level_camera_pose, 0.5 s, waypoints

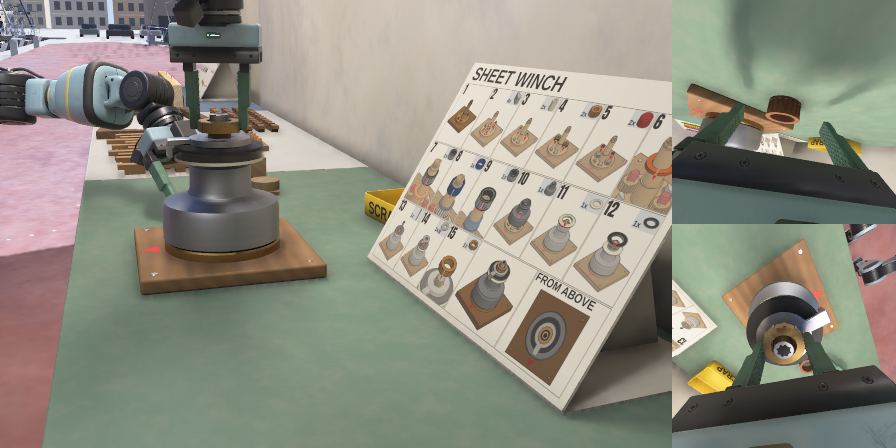R -151 119 908, 0 100 0, -100 0 -1, 52. L -219 264 1119, 52 71 -48, 68 1 74, 105. Base. Camera 1110, 0 27 96, 100 -1 0
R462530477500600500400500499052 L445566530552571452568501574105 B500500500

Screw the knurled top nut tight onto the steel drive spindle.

R463530477500600500400500499067
